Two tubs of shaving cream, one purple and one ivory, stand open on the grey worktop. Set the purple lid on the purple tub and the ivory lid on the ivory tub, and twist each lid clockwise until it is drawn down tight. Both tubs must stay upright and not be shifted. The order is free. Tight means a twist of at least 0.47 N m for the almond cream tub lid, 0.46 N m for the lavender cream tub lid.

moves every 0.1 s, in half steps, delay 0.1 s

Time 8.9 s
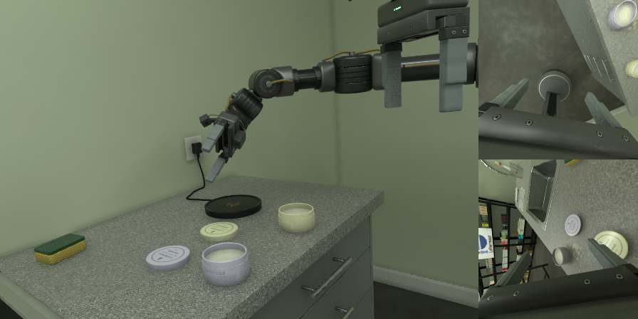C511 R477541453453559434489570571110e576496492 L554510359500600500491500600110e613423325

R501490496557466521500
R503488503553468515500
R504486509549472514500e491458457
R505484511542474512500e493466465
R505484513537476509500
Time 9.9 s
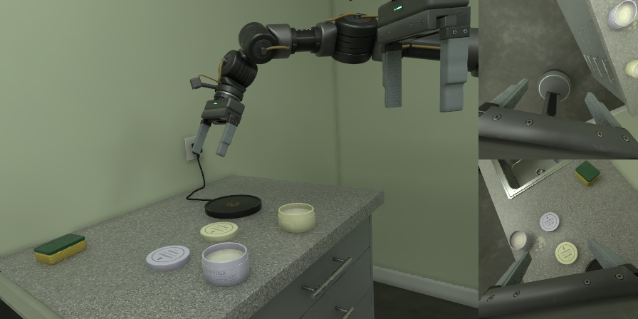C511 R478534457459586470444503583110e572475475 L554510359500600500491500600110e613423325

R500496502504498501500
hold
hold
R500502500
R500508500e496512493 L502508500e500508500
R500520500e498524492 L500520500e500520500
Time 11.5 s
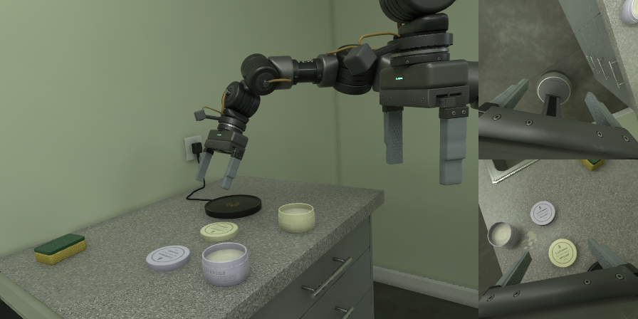C511 R478554457459587471443500582110e572495474 L554531359500600500491500600110e612442325

R500544500e500542500 L502542500e500544500
R500542500e500542498 L500542500e502542500
R502540500e500542498 L500540498e502542500
R502542500e500542498 L500542498e500542500
R500536500e500538498 L500536500e502540500
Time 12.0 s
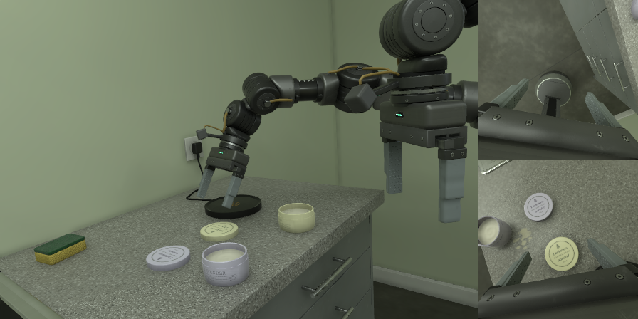C511 R478565457459587471443500582110e572506474 L554542359500600500491500600110e612454325

R500526500e500530494 L500526500e507536502
L502512500
R502500500500500500500
hold
hold
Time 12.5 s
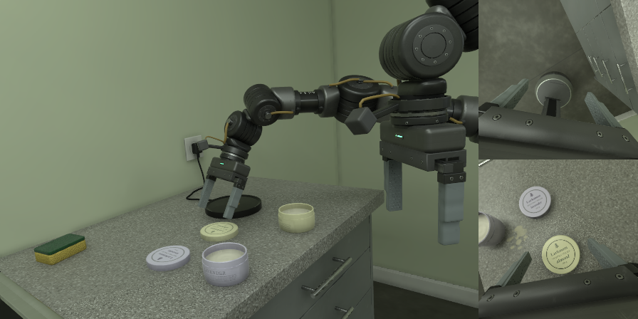C511 R478571457459586471443500582110e572512474 L554548359500600500491500600110e613460325

hold
hold
R502516500
R504530499
R504536501
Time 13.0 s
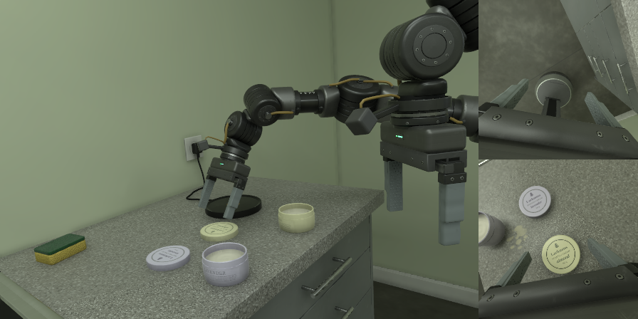C511 R478572457459587471443500582110e572513474 L554548359500600500491500600110e613460325

R502538501
R502538501
R501536498 L500500500
R502526500
R502520500
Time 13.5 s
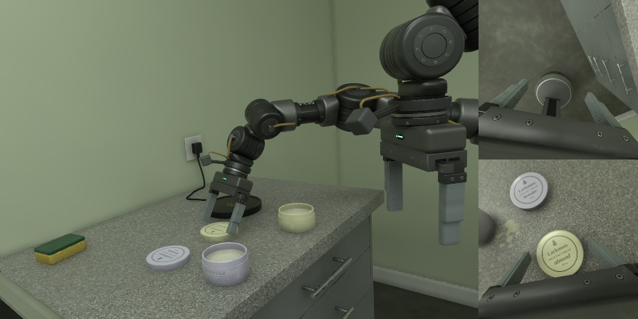C511 R479581457459587471443500582110e572517478 L554548359500600500491500600110e613460325

R500508500
hold
hold
R500500500500500500468
R500500500
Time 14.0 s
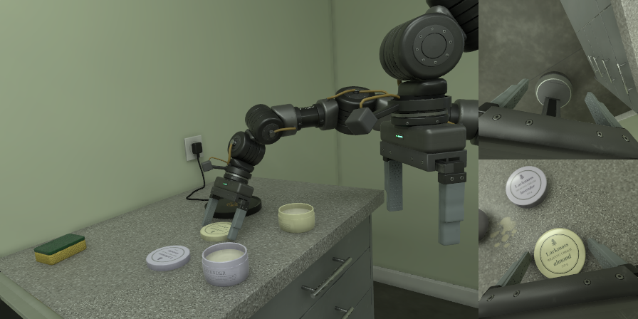C511 R479584457459587471443500582110e572519478 L554548359500600500491500600110e613460325

hold
hold
hold
hold
R500476500500496500500
R502448500500490500500
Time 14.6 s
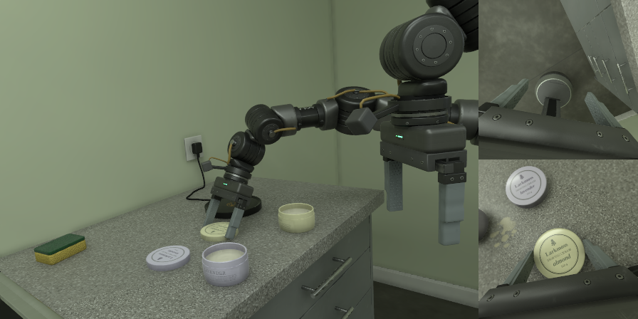C511 R479584457459587471443500582092e572519478 L554548359500600500491500600110e613460325

R511424501500478500500
R526418506500468500500
R551434522500462500500
R575466537500462498500
R590490545500462498500
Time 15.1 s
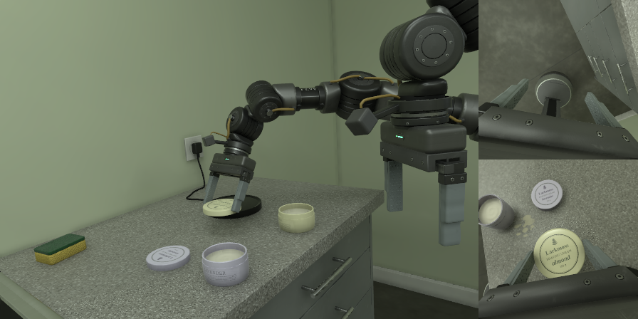C511 R484568459465587464427499568092e574509478 L554548358500600500491500600110e613460325

R594498546500460498500
R598502545500460498500
R595502542500462498500
R579502536500464498500e535496547
R561502528500470498500e521500528
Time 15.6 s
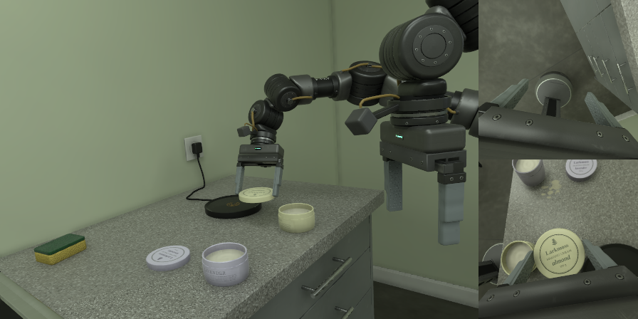C511 R507566470480587454408500540092e588503500 L554548359500600500491500600110e613460325

R537502517500480500500
R521502509500488500500
R509500504
hold
hold
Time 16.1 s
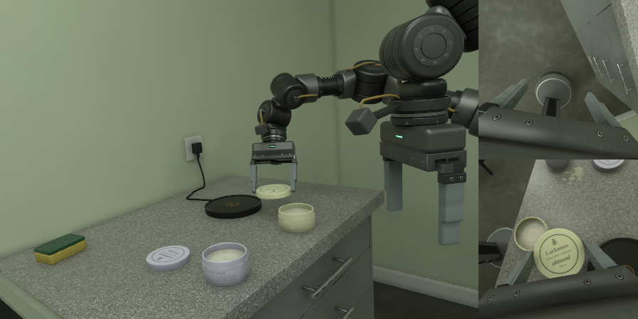C511 R517566475488586451403500524092e591502505 L554548359500600500491500600110e613460325

hold
R509504487497500497500
R518508473495500495500
R525510461492500494500
R530512455490500494500
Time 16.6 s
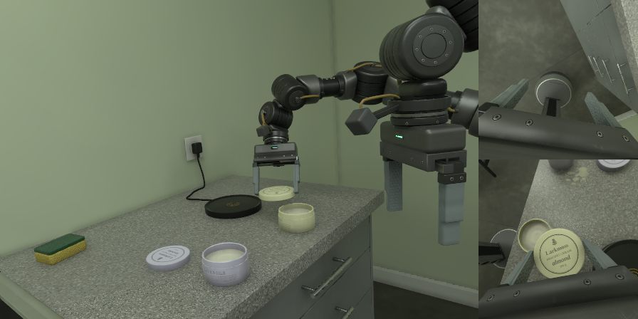C511 R519567471490586449403503524092e592503506 L554548359500600500491500600110e613460325

R530512457488500495500
R527510460488500495500
R524510463493500496500
R520510466497500497500
R518506473
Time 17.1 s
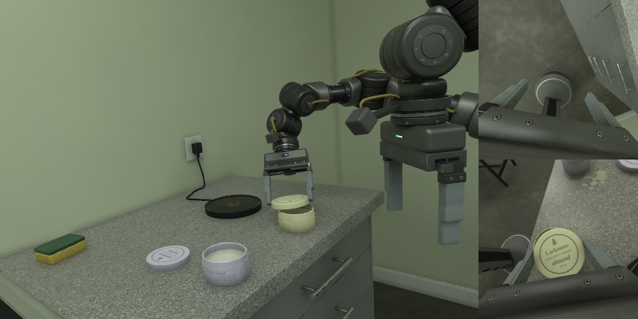C511 R526571461493582443403509524092e595508511 L554548359500600500491500600110e613460325

R514504480
R509502487
R508502490
R504502493
R503504495503500503500
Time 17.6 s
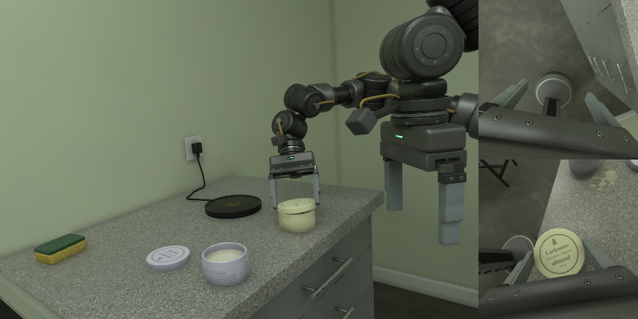C511 R528572457494582443403510524092e596509513 L554548359500600500491500600110e613460325

R501504498508500506500
R502504500513500509500
R502504500515500509500
R500506500512500507500
R498508500
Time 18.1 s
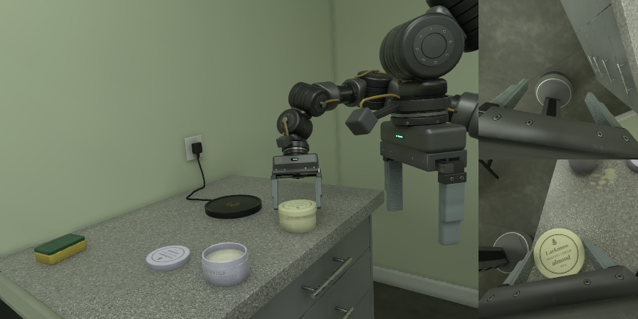C511 R529573456489586450403502525092e597508513 L554548359500600500491500600110e613460325

R499508502
R499506502
hold
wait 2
R498500500500500500500
hold
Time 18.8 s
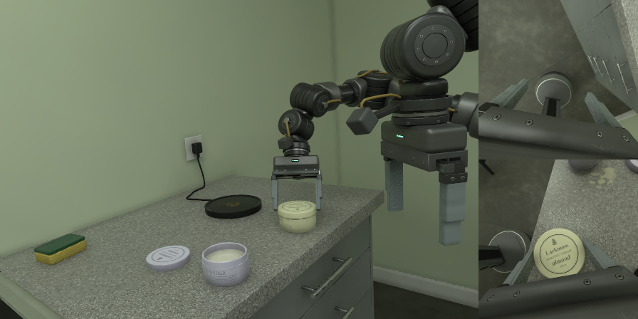C511 R528574456487586451403499525092e597508513 L554548359500600500491500600110e613460325

hold
hold
hold
R502500500500500500518
hold
hold
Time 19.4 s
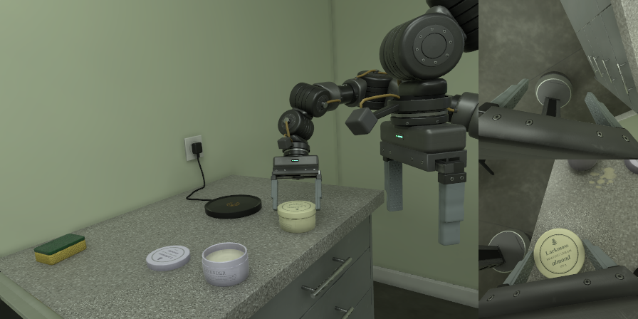C511 R528574457487586451403499525092e597508513 L554548359500600500491500600110e613460325

hold
hold
hold
R500498498504498499500
R500486498521494493500
R501474498538490488500
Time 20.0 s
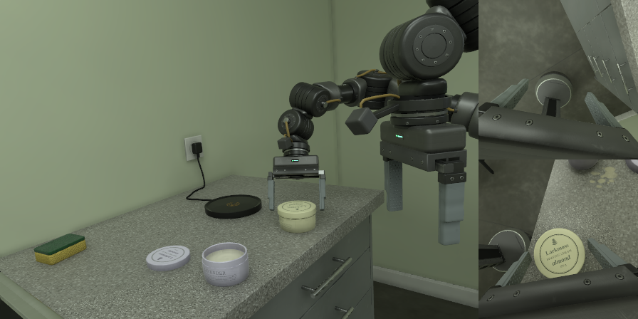C511 R528574457488588453403500524110e596508513 L554548359500600500491500600110e613460325

R502470500549486490500
R503476503551486491460
R502490510550486494460
R501500512546486495460
R500504508528488497468
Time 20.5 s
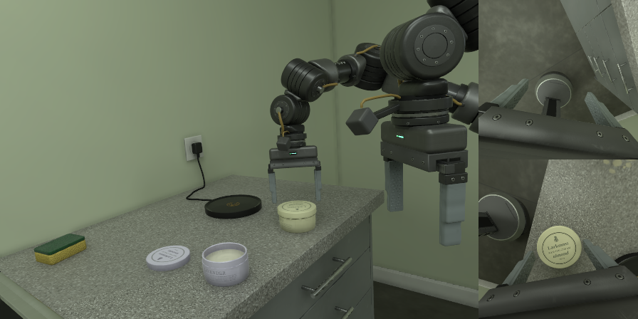C511 R529569458499600492401500512086e587493491 L554548359500600500491500600110e613460325

R500502502512488497500
hold
hold
hold
R500500500
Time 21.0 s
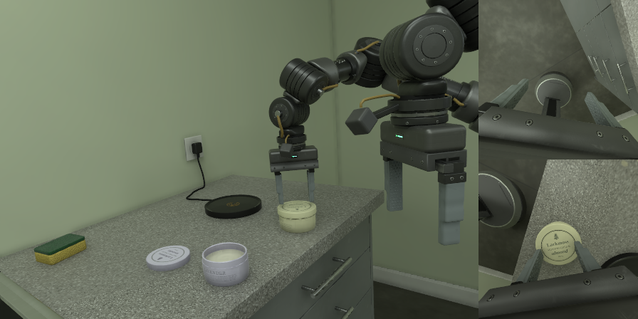C511 R529569458501600501400501506061e584490483 L554548359500600500491500600110e613460325

hold
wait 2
R500502500
R500512500
R498520500
R499524502
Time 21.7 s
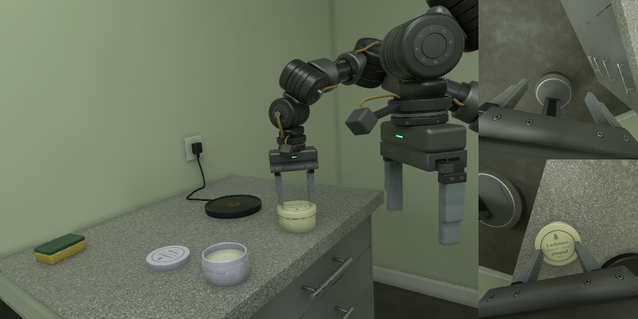C511 R529570458501600500400501506061e584491483 L554548359500600500491500600110e613460325

R499524502
R501526504500502500500
R499532504500508498500
R499536504500522498500
R497538505501540498500
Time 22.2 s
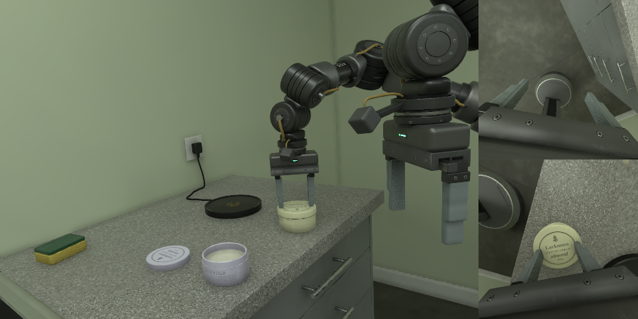C511 R529572458500600500400500508061e584492484 L555548358500600500491500600110e613460325

R497540505501562498500
R497542505501580498500
R498544507500594498500
R498544507501604498500
R498544507501606498500
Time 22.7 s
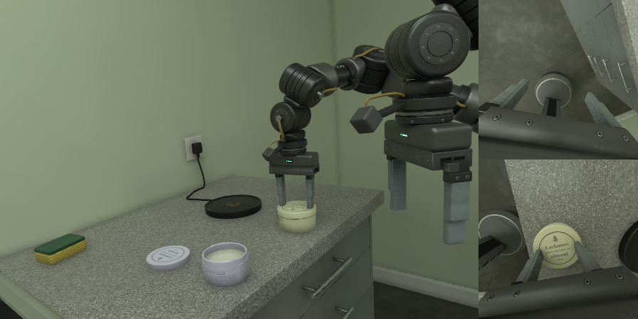C511 R529572458500600500420500560061e582495486 L555547358500600500491500600110e613460325

R496544507501606498500
R495544505501604498500
R496544507501606498500
R496544507501606498500
R496544507501608498500
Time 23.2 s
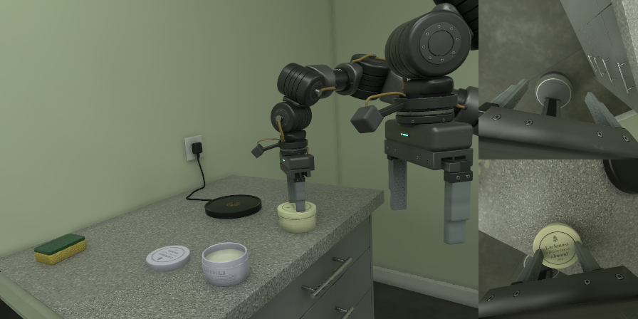C511 R529572458500600500499500600061e581500487 L555547358500600500491500600110e613460325

R496544507501608498500
R496544507501606498500
R496546507501606498500
R496546509501608498500
R496546509501606498500
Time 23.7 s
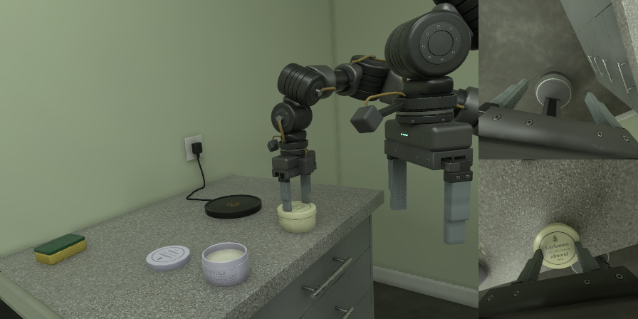C511 R529572458499600500580500560061e581500487 L555547358500600500491500600110e613460325

R496546509500608498500
R496546509500606498500
R496546509501608498500
R497546511501608498500
R497546511501606498500
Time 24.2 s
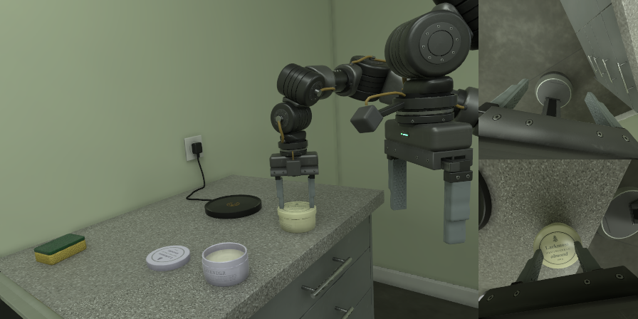C511 R529573458500600500596500472061e581500487 L555547358500600500491500600110e613460325

R497546511501606498500
R499546511501604498500
R499544511501604498500
R499546511501594498500
R499544511501558496500
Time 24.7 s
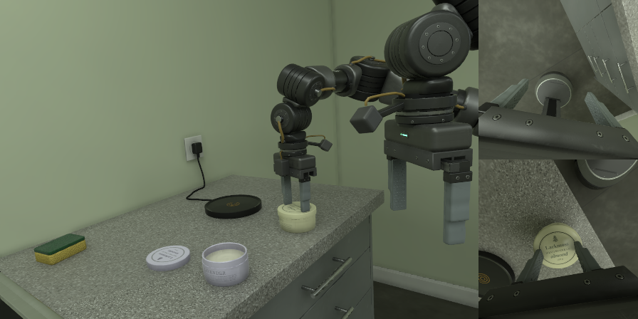C511 R529573458499600500537500407061e581500488 L555547358500600500491500600110e613460325

R498544509501524496500
hold
hold
R496546507
R496548509e497512503
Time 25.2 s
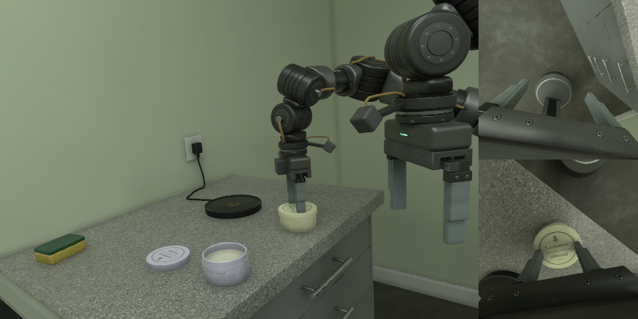C511 R529573458499600500512500401061e581500487 L555547358500600500492500600110e613460325

R496552509501504498500e497510503
R496556509501510496500e495514503
R496558509501514496500e493518504
R494558510501518496500e495518503
R494558510501518496500e495520503
